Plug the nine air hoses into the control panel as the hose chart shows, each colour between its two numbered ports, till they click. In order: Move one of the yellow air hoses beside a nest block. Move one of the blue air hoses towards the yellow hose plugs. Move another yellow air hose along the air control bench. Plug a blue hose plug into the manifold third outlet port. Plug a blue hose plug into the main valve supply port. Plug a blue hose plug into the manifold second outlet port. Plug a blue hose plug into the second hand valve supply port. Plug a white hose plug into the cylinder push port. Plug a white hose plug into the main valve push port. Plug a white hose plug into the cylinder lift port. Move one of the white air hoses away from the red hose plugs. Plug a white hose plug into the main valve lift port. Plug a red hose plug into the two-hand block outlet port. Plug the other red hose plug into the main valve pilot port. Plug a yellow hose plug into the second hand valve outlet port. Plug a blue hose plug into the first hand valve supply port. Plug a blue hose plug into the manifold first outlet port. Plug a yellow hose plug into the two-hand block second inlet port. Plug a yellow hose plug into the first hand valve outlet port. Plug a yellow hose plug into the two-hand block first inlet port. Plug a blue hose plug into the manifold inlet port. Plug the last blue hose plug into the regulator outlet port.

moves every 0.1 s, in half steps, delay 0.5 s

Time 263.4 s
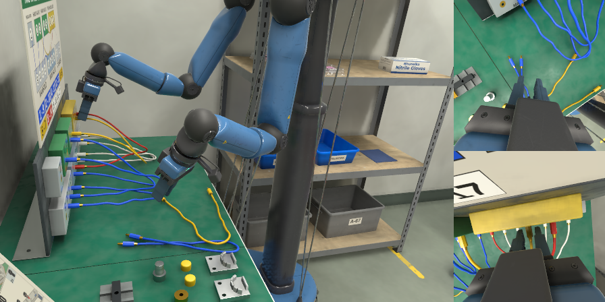C523 R383608552467594489470500595024e471581587 L468618447459589520543500590023e539592495

R567470521 L495502581499518498500
R588482530 L496504598500522497506
R591490537500496500500 L497504599499522496500
R581502548500488500500 L497504599498522497500
R561516561498478501500 L494504599499524498500
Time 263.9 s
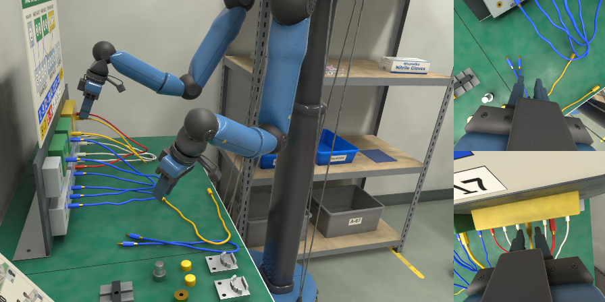C523 R384605553467594490470500595024e472581587 L468618450460589520545500589023e540592496

R542524572500472503500 L493514595499522498504
R528528577498468504500 L496530588499520498500
R523528577498466504500 L497544564500516500500
R523528574498466504500 L498554530
R522528572498466504500 L499548506
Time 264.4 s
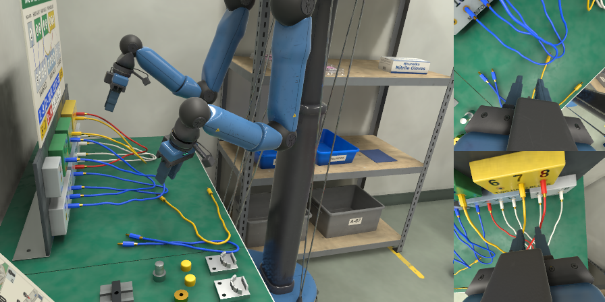C523 R406601562467593488466500594024e488588594 L467619475467591526561500579029e548592503

R520530573497466505500 L502526499
R520530573497468505500 L500508500
R521528575497468502500
R518524565498470501500
R513518548500478503500 L500500500
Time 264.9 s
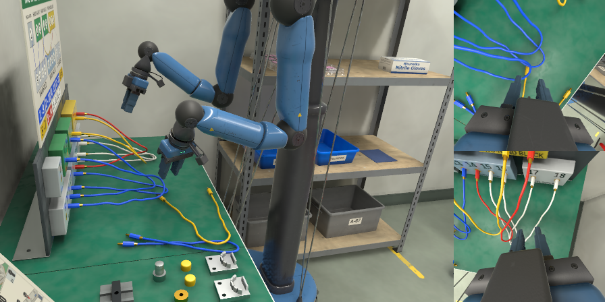C523 R414608582469592476439500579024e503592602 L466628495472592529573500569033e555591504

R508512529500486503500
R504504512500494500500
hold
hold
hold
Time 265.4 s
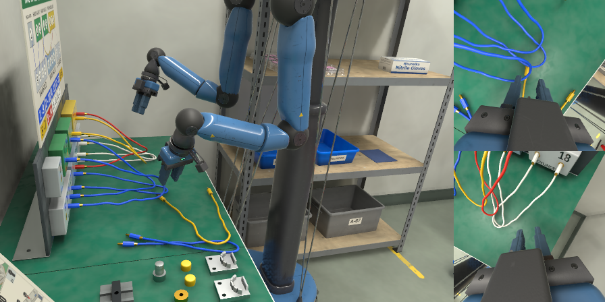C523 R420616602475589463418501557024e507592604 L466632495472591530573500569033e556591505

hold
hold
L497500500
hold
L500500500
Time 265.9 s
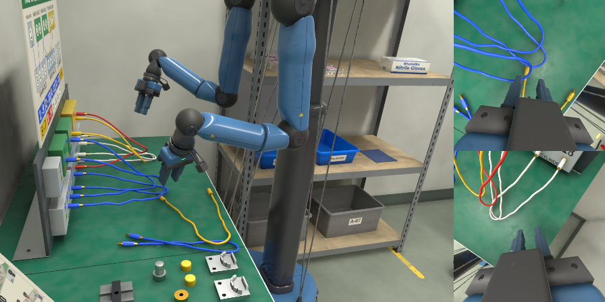C523 R421617606476589461414500552024e506592605 L466632494472591530573500569033e556591505

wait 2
L514500514501500502490
L526506526
L519534531501498502500
L505562529
L490564516503500500500
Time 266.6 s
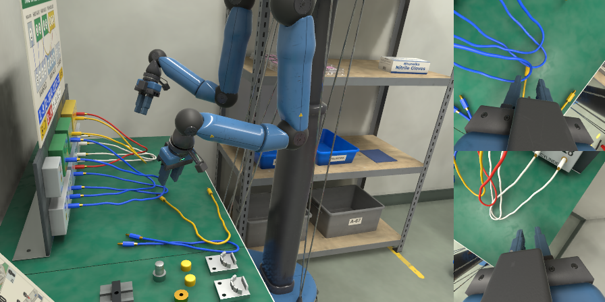C523 R421617606476589461414500552024e506592605 L466632494472591530573500569033e556591505

L478548497
L468526479
L468512472
L476514483
L488520497
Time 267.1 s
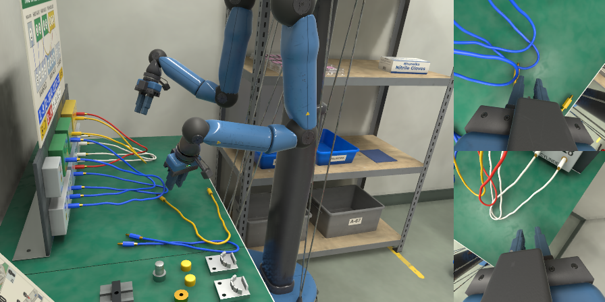C523 R421617606476589461414500552024e506592605 L469641501471591530572500569023e563590506

L497514502
hold
hold
L500498500500500500477
hold
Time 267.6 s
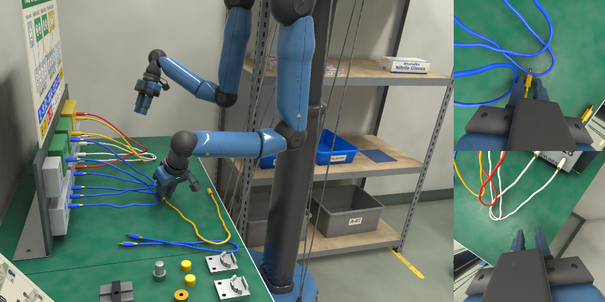C523 R421617606477589461414500552024e506592605 L462649497471590531572499569023e555591504

hold
hold
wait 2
L503500500
L520496502
L537490504
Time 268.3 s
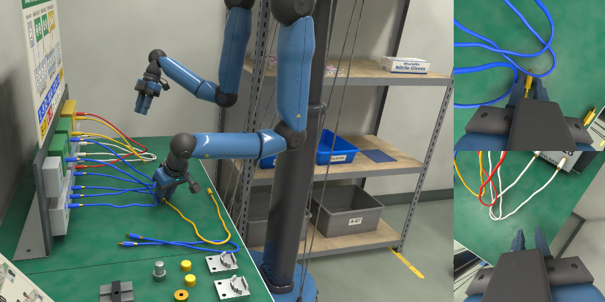C523 R421617606476589461414500552024e506592605 L462650497471590531572499569023e554591504

L549480507
L547464508
L529434505
L510414503
L500442500
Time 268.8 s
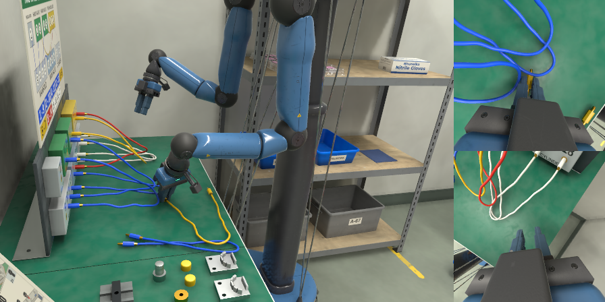C523 R421617606477589461414500552024e506592605 L463649498471590531572499569011e556591504

L497482500500500500500
hold
hold
hold
L499476498500486500500
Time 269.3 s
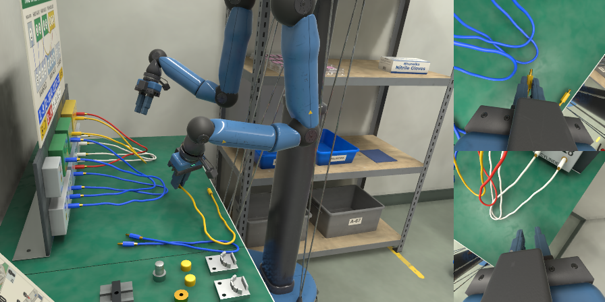C523 R421617606476589461414500552024e506592605 L473635499471590531572500569011e565589508

L496456498500472500500
L496460498500468500500
L496470498500466500500
L495474497500462500500
L491474495500462500500
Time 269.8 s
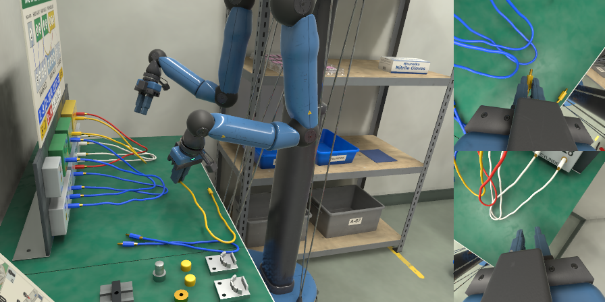C523 R421617606476589461414500552024e506592605 L472633499471590531572500569011e564589507

L481474495500464500500
L469472494500464500500
L456470489500464500500
L443468486500464500500
L428468486500464500500
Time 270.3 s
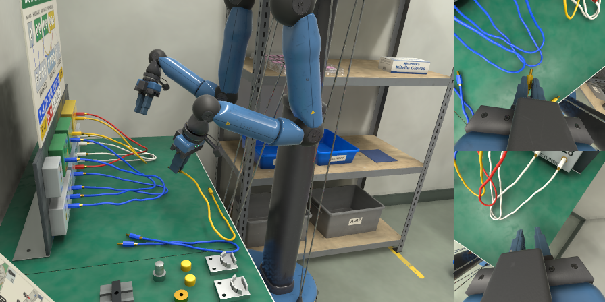C523 R421617606476589461414500552024e506592605 L471624498463591520547500588011e568588507

L416466485500462500500
L412464483500462500500
L409466483500464500500
L404472479500468500500
L402478476500474500500
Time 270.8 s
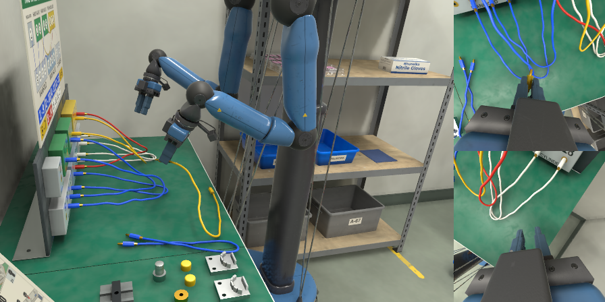C523 R421617606476589461414500552024e506592605 L461616496458591506514500599011e560591502

L400492474501482502500
L401504472
L409508473498498501500
L424508476
L452504485
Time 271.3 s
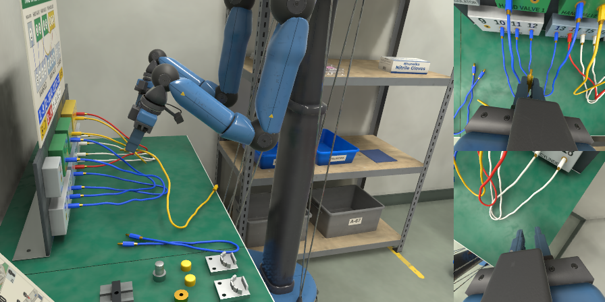C523 R421617606476589461414500552024e506592605 L436607491459591492480500598011e531591499

L478502495501500502500
L494500499
hold
hold
L502500499
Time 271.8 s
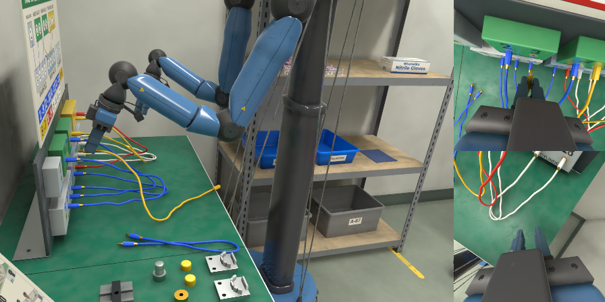C523 R421617606476589461414500552024e506592605 L411607484460591488471500596011e508585497

hold
hold
hold
hold
L497500500
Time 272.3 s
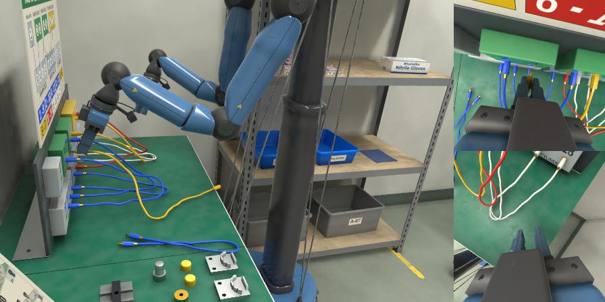C523 R421617606476589461414500552024e506592605 L408607483459590488471499596011e505584496

L493500498499498498500
L489500496
L488500497
L489500496
L489498496
L486498496
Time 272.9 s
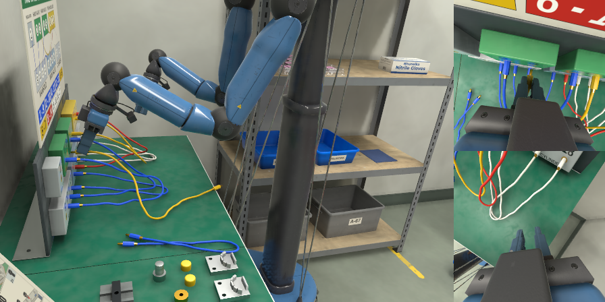C523 R421617606476589461414500552024e506592605 L407608483459591488471500596011e505584496

L483498495500500503500
L481498492
L481496492498500504500
L478496492
L474496490
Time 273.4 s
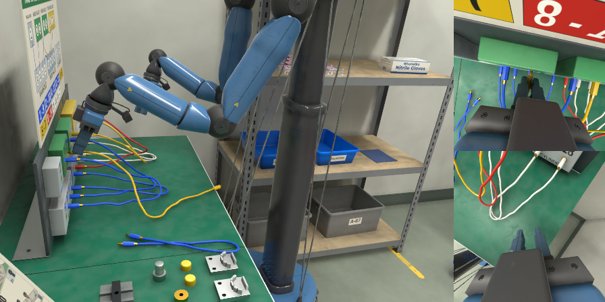C523 R421617606476589461414500552024e506592605 L405608482460591487470500596011e502583496

L475496491498500507500
L478496492
L485496494
L495498497499500506500
L500498500500500503500
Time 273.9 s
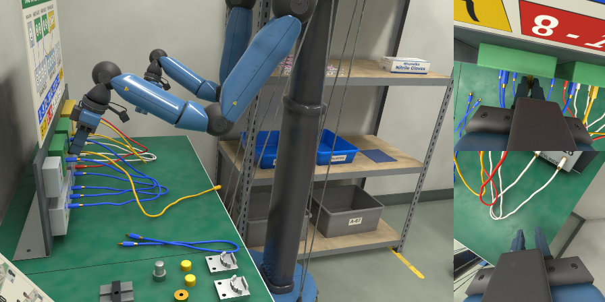C523 R422617606476589461414500552024e506592605 L403608481461591487471500596011e500581496

L506498501
hold
hold
L504498502500498500512
hold
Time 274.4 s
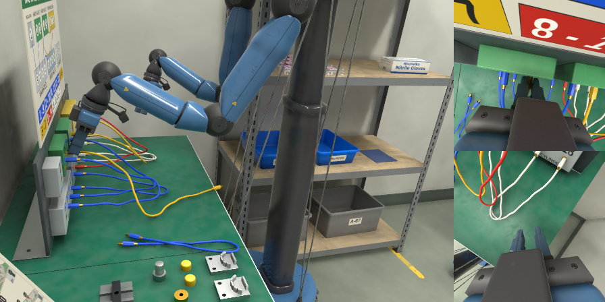C523 R421617606476589461414500552024e506592605 L402608481460591488471500596011e500582496

hold
L503498500
L503496500
L512482503
L529466508
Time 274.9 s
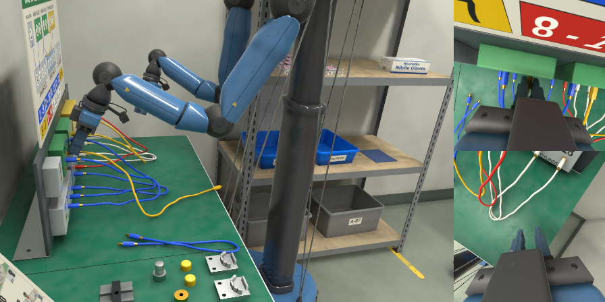C523 R421617606477589461414500552024e506592605 L402608481459590487470500595012e501582496

L558466518
L586478528500502500500
L602488532500506500500
L600496530500514497500
L581506525500524497500
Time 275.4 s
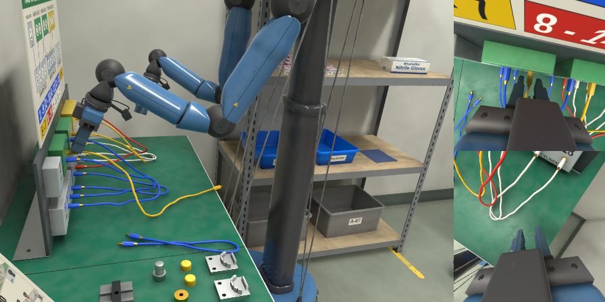C523 R421617606477589461414500552024e506592605 L405605482459590487470500595023e502582496

L560516521500532497500
L546520517502536496500
L541518513502538496500
L540516514500538497500
L540516514499536498500
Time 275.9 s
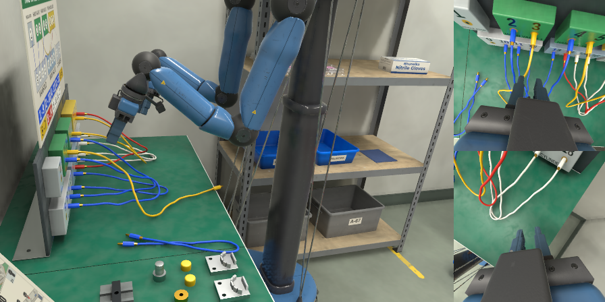C523 R421617606476589461414500552024e506592605 L429600489458590490478500597023e519589498

L540516514499536496500
L540516514499536496500
L540516514499536498500
L540516514499536498500
L538514513498536497500
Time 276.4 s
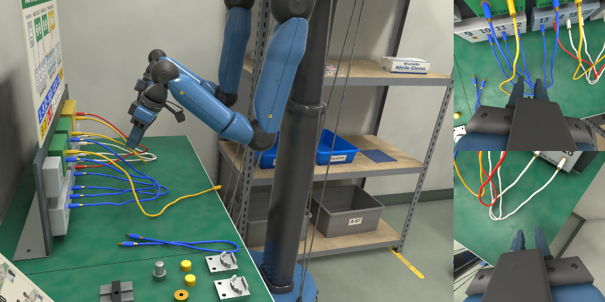C523 R421617606477589461414500552024e506592605 L441605493460591505512500599023e532592499

L537512514498536497500
L540512514496536498500
L540512514497536500500
L540512514497536500500
L540512514497536500500
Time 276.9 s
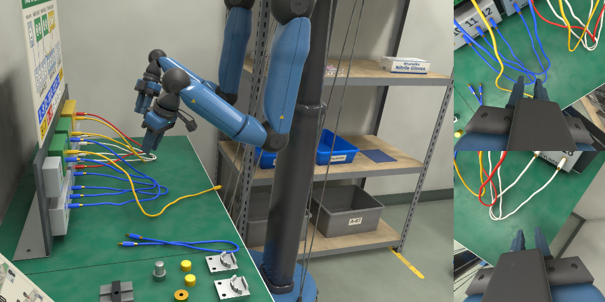C523 R421617606477589461414500552024e506592605 L452609497466592517545501589023e541592500

L540512514497536500500
L537510514497536500500
L538510513496536501500
L540512514496536501500
L540512514497536500500
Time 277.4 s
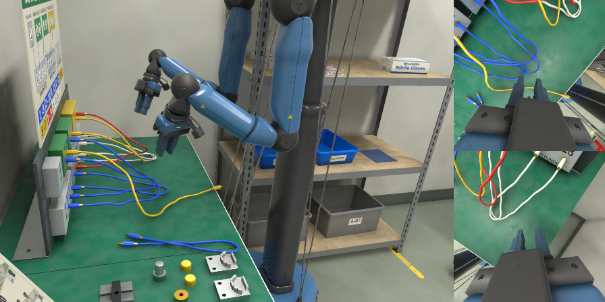C523 R421617606476589461414500552024e506592605 L463613501474593524573503568023e548592501

L540512514497536500500
L540512514496536501500
L540512514497538502500
L540510514497536502500
L540510514497536502500
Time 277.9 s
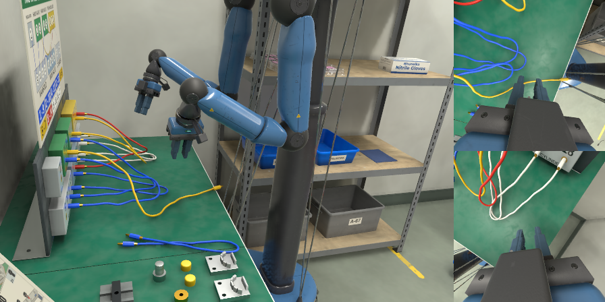C523 R421617606476589461414500552024e506592605 L474616505483594529592505538023e556591502

L538512513498536501500
L540512514498536501500
L538512516497536502500
L540512514497536502500
L540518514497536500500
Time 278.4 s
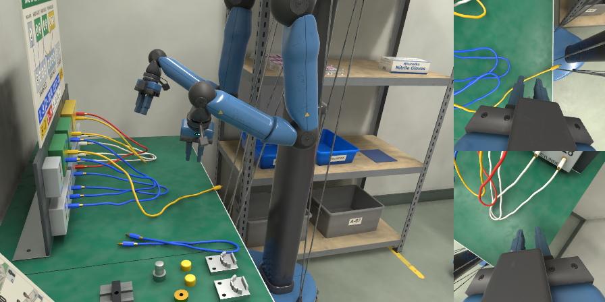C523 R421617606476589461414500552024e506592605 L485619509492595530600508504023e564590503

L537524514498534497510
L529534510495528491500
L521538507493520485500
L511528504496510488500
L504514502
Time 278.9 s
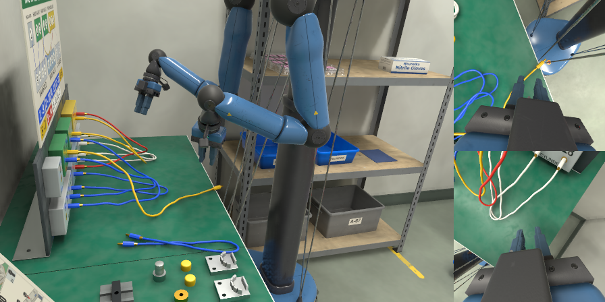C523 R421617606476589461414500552024e506592605 L496623513500596529595509469023e572587502

L502506499
L502500499500500500500
hold
hold
L499514506502508499494
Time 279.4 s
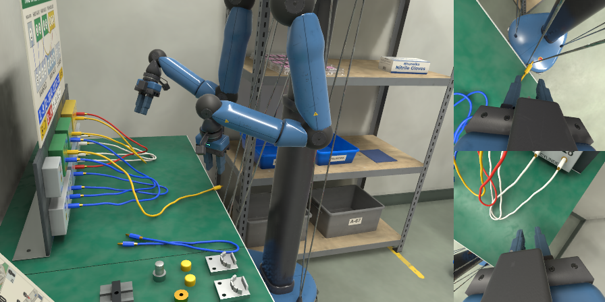C523 R421617606477589461414500552024e506592605 L502631516514596524587500451033e572587499

L500530510503516498500
L500544513506522495500
L501552514506524495500
L503550513506518498500
L506544511
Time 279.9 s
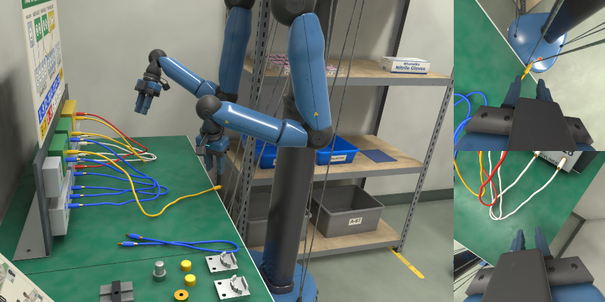C523 R421617606476589461414500552024e506592605 L502632516514596524587500450033e572587499

L506538508
L505532506500500500500
L502518503
hold
hold
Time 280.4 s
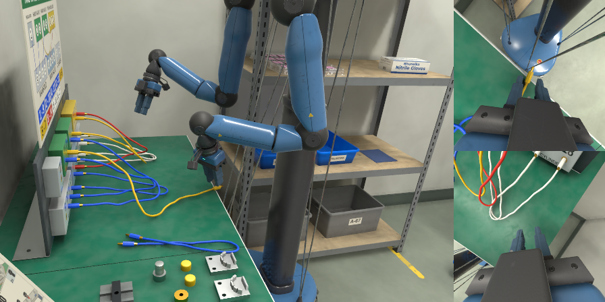C523 R421617606477589461414500552024e506592605 L502645519522594526576500436027e569588498

L500498500500500500472
hold
L500500500
hold
hold
hold
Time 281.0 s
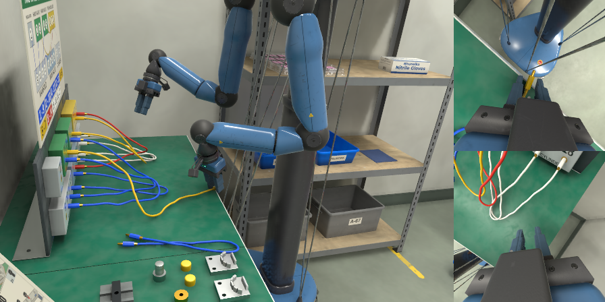C523 R421617606476589461414500552024e506592605 L503650520522594526576500435027e569588497

L500498500498500501500
L500484500494500505500
L498466501487498510500
L488448507484490512500
L479442512486482511500
L485464510492486506500
